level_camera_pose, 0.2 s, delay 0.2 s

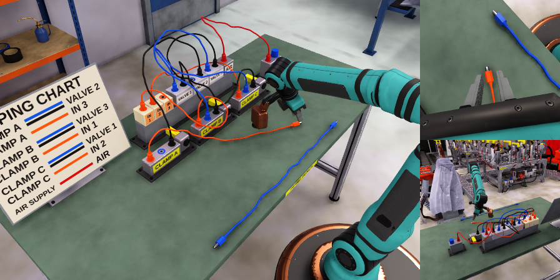R 321 850 1068, 41 90 16, 36 0 -93, 27. Base. Camera 908, 0 67 74, 100 0 0
R580712517541590516536500407027 B500500500

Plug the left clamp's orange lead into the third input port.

R579720518540590516538500407024
